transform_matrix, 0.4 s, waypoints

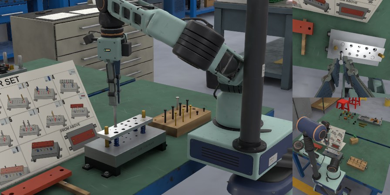R 302 243 1037, 0 0 -100, 42 -91 0, 11. Base. Camera -624 1220 1484, 60 -73 -32, -77 -63 -1
matrix: 0.906 0.423 0.002 0.302 0.423 -0.906 -0.002 0.243 0.001 0.003 -1.000 1.037; gripper: 0.011
base: 0.000 0.000 0.000

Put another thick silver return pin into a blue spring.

matrix: 0.906 0.423 0.001 0.302 0.423 -0.906 -0.004 0.243 -0.001 0.004 -1.000 1.006; gripper: 0.000
